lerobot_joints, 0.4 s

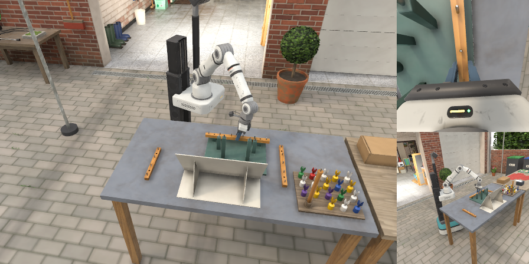R joints 33 41 90 -13 58 134, 512 -342 63, -22 -9 -97, -36 93 0, 23. Torso joints 422. Base. Camera 975 -1566 1126, -41 67 -62, 86 51 -1
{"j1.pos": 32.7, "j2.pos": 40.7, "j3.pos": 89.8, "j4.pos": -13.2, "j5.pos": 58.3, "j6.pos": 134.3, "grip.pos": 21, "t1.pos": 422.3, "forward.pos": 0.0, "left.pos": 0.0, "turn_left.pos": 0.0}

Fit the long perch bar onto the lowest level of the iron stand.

{"j1.pos": 32.7, "j2.pos": 40.6, "j3.pos": 90.1, "j4.pos": -13.4, "j5.pos": 57.8, "j6.pos": 134.6, "grip.pos": 38, "t1.pos": 422.2, "forward.pos": 0.0, "left.pos": 0.0, "turn_left.pos": 0.0}
